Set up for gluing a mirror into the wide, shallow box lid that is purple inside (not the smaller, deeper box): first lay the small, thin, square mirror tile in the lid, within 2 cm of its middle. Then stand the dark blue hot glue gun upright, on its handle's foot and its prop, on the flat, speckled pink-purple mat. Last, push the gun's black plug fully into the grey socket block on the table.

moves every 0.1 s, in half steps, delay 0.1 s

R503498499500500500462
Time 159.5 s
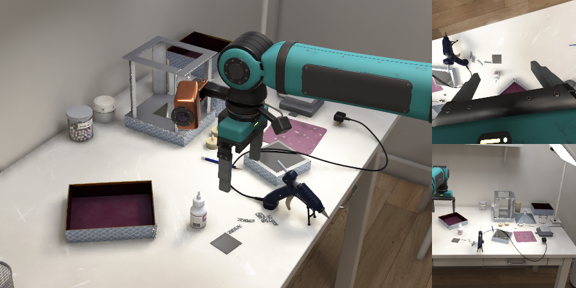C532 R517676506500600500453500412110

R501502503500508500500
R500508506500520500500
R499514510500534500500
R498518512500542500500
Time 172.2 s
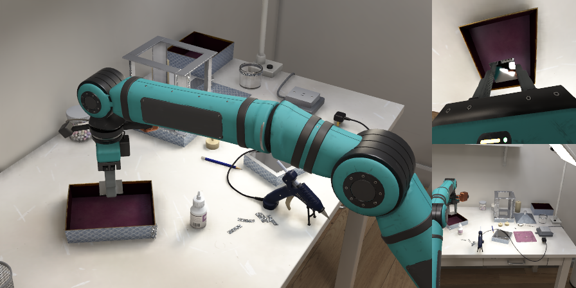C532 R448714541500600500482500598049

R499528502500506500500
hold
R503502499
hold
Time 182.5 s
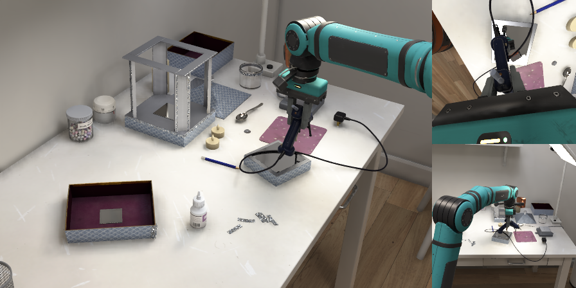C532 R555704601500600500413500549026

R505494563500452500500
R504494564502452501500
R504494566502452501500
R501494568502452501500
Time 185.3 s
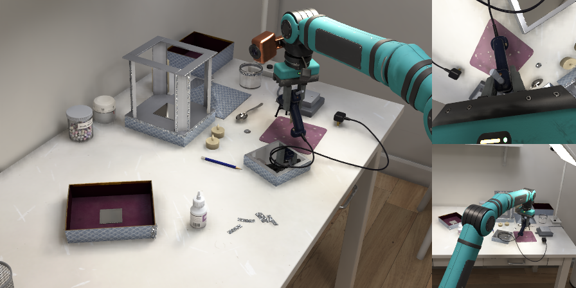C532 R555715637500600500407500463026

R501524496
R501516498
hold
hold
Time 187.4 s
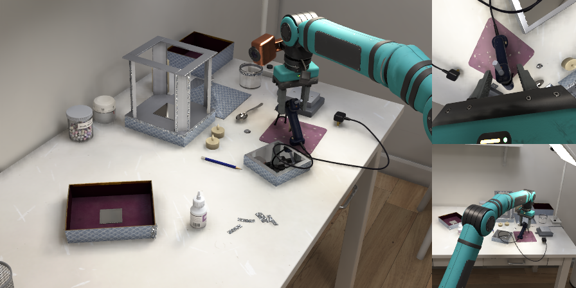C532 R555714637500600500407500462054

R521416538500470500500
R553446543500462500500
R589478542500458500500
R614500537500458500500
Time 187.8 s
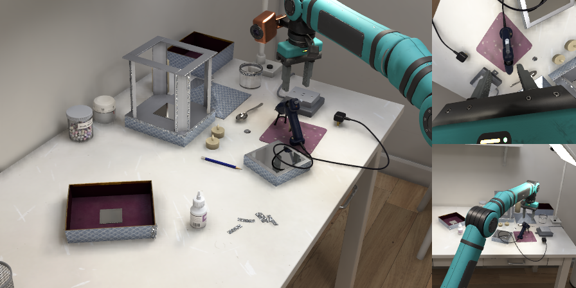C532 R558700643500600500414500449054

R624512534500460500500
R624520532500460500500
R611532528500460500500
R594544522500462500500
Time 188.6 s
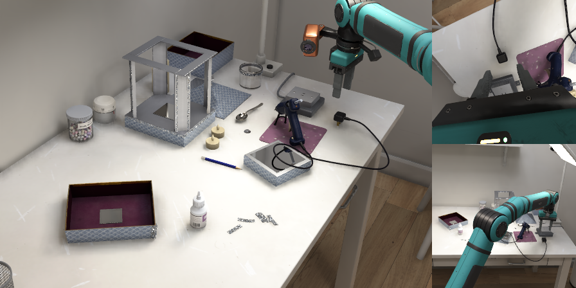C532 R590710653500600500445500416054

R503532497500488500500
R501516498
hold
hold
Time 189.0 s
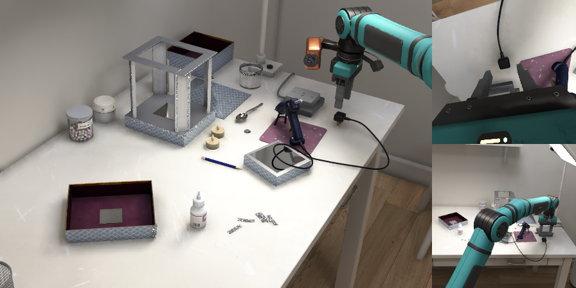C532 R591717653500600500453500412054

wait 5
R499496497
hold
hold
hold
R501508496
R501520496
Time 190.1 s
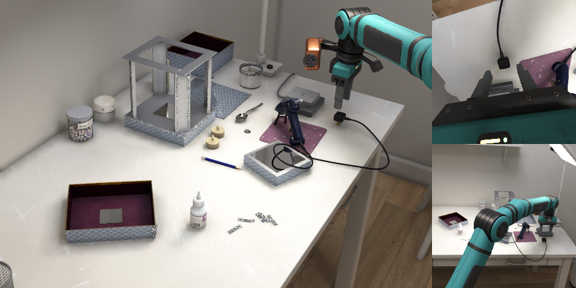C532 R591717653500600500453500412054

R501536498
R501542498
R501542498
R501536496
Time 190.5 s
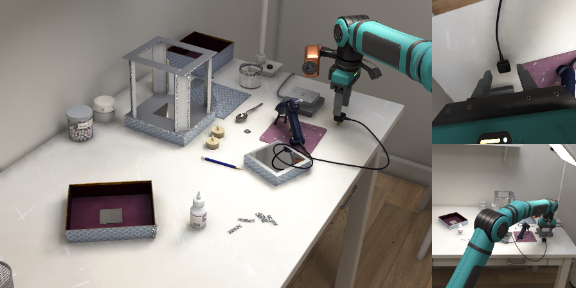C532 R591724653500600500453499412054

R501528498
R501520498
R501512498
hold
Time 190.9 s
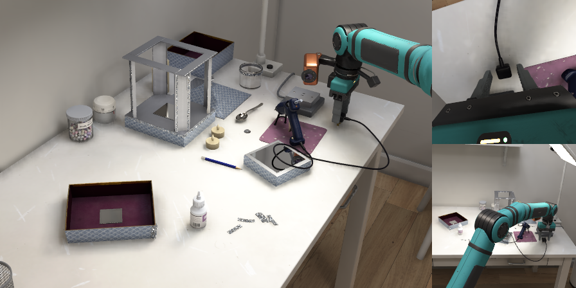C532 R591729653500600500453500412054

hold
hold
R501496498500500500460
R501496498500500500460
R501496498500500500460
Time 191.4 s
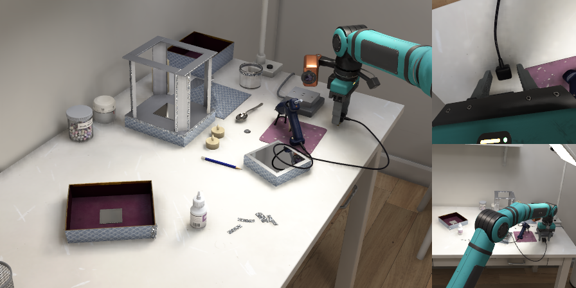C532 R591729653500600500453500412052

R501496498502500501469
hold
hold
R501494498
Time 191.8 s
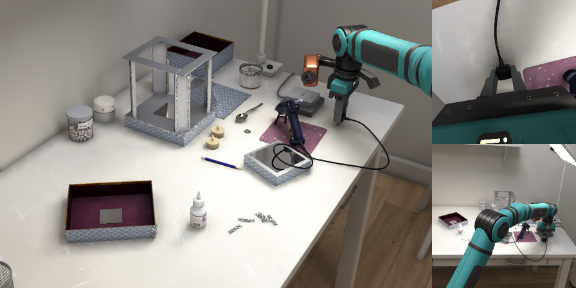C532 R591729653500600500453500412028

R501480498
R501460498
R501432496
R496412501
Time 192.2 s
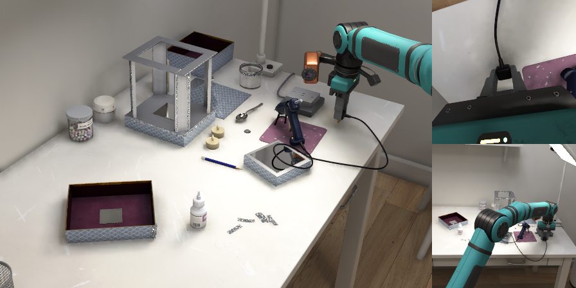C532 R591726653500600500453500412028

R476410522
R450426549
R428454571
R418478583
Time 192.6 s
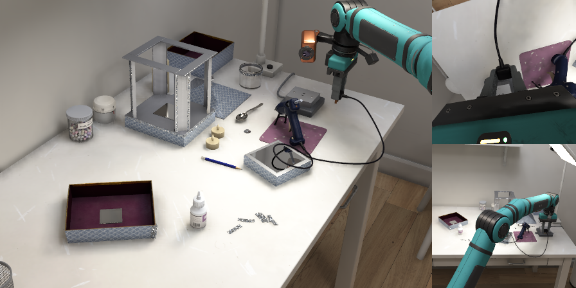C532 R586712658499600500453500412028

R420492579
R428500573500500500500
R438504562
R448510550
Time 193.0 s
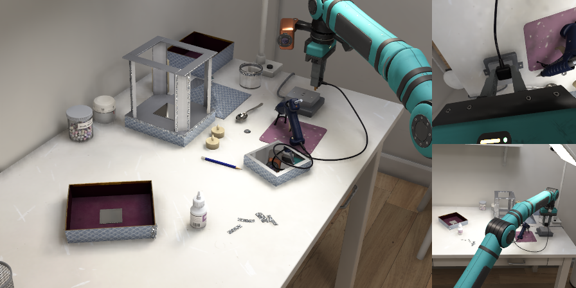C532 R573711672500600500453500412028

R466516533
R482520517
R492514506
hold
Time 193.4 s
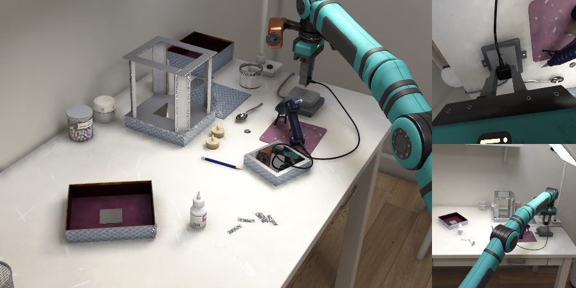C532 R567714677500600500453500412028

hold
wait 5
R503496497
hold
hold
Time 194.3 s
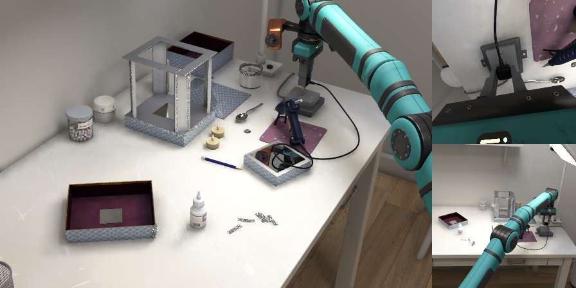C532 R567715678500600500453500412028

R503504497
R503510497
R503516497
R501516496
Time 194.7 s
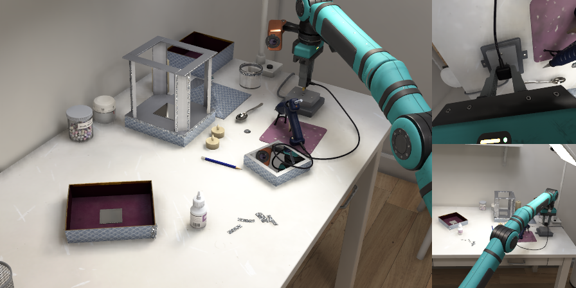C532 R567716678500600500453500412028

R501516498
R501514498
R501512498
R501508496
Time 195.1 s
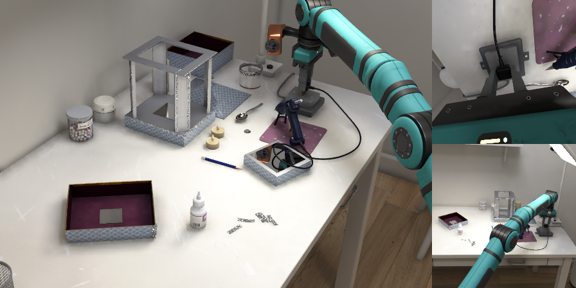C532 R567719678500600500453500412028

hold
hold
R501500498
hold
hold
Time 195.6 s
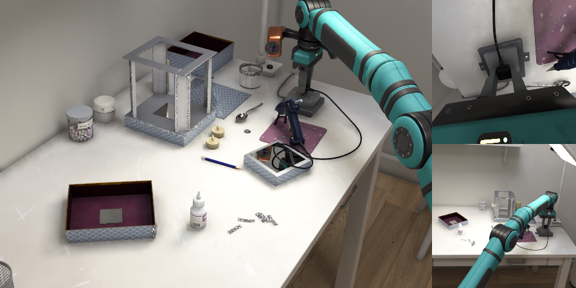C532 R567721678499600500453500412028

R501506498
R503510499
R503516499
R503518499
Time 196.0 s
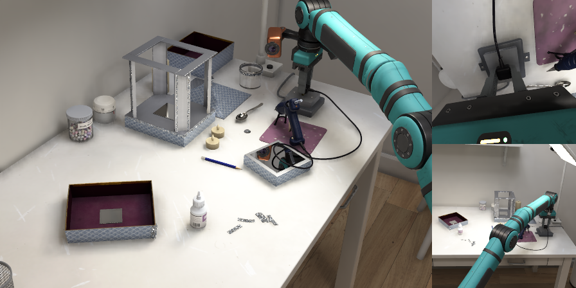C532 R567721678500600500453500412028

R503518499
R501522498
R501526498
R501530498
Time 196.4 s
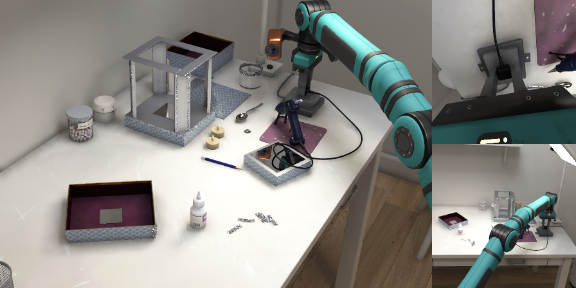C532 R567722678499600500453500412028

R503532499
R503532499
R503534499
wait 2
R501520498
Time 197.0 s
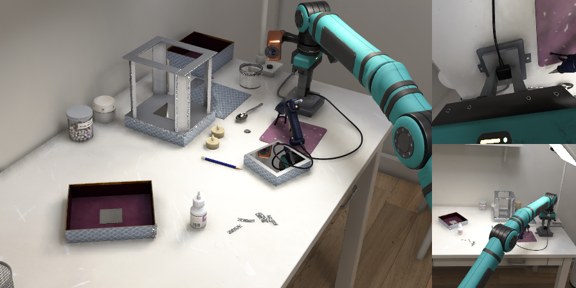C532 R567723678499600500453500412028

R501508498
R503498499
R503492499
hold
hold
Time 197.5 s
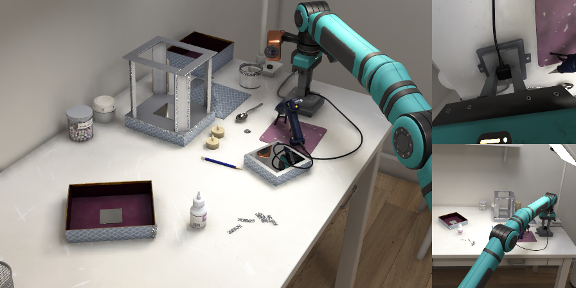C532 R567723678500600500453500412028

R501490496
hold
hold
R501494496
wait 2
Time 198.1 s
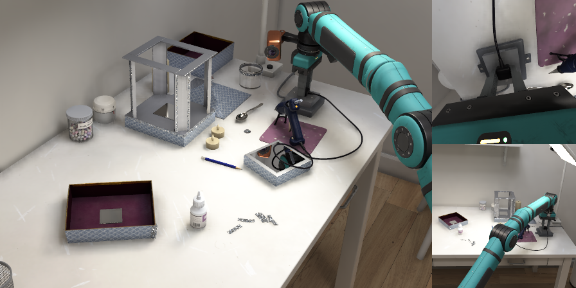C532 R567723678500600500453500412028

hold
R501496496500500500536
hold
R501496498
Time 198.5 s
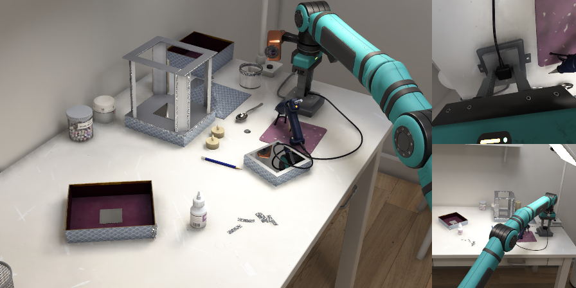C532 R567723678500600500453500412050

R501498498
R501490498
R503472497
R503448497
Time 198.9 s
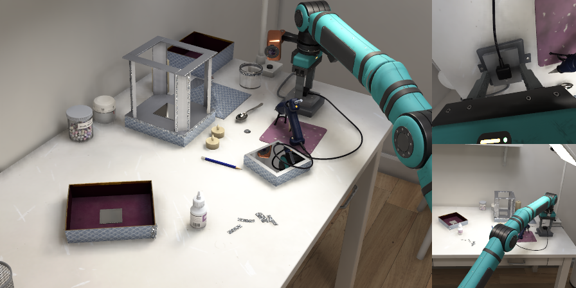C532 R567723678500600500453500412064

R506426496
R511410493
R521404486
R532408481
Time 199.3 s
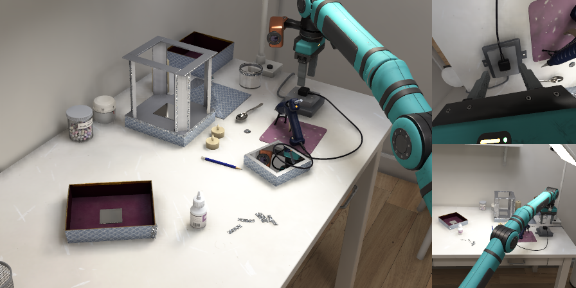C532 R568711677500600500453500412064

R537420476
R537434478
R530450480
R522466484
